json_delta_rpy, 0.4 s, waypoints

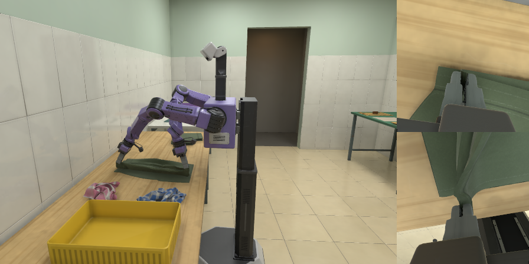R 231 155 86, -26 -2 -97, 6 -100 0, 3. L 672 67 64, 49 4 -87, 7 -100 0, 8. Base. Camera -32 1480 616, 14 -96 -24, -99 -14 -1

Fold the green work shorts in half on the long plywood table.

{"right": {"position": {"x": -1.1, "y": 12.2, "z": -21.1}, "rotation": {"roll": 0.0, "pitch": 0.1, "yaw": 0.0}, "grip": 0.05}, "left": {"position": {"x": -0.1, "y": 7.8, "z": -9.5}, "rotation": {"roll": -0.3, "pitch": -0.6, "yaw": -0.5}, "grip": 0.07}}
